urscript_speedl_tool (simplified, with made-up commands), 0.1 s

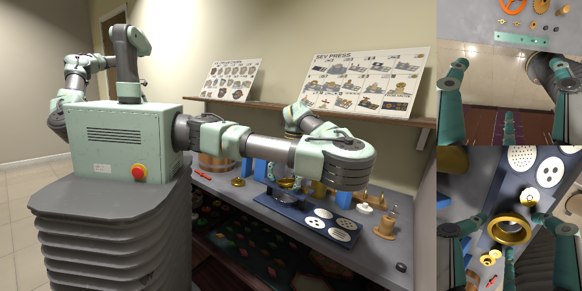R 262 316 653, 1 100 1, -77 2 -64, 86, tips 0 -51 147, 44 25 147, -45 26 147. L -485 117 1161, 0 100 0, 99 0 -11, 142, tips 0 82 147, 71 -41 147, -71 -41 147. Base. Camera 1213, 1 28 96, 100 -4 0

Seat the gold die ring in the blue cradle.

right: speedl(in_tool([0.002, 0.002, -0.064, 0.00, 0.00, 0.00]), a=5)
right: rq_move(101)
right: set_thumb([0.000, 0.000, 0.000])
right: set_index([0.000, 0.000, 0.000])
right: set_middle([0.000, 0.000, 0.000])
left: speedl(in_tool([0.000, 0.000, 0.000, 0.00, 0.00, 0.00]), a=5)
left: rq_move(0)
left: set_thumb([0.000, 0.000, 0.000])
left: set_index([0.000, 0.000, 0.000])
left: set_middle([0.000, 0.000, 0.000])
set_base([0.000, 0.000, 0.00])
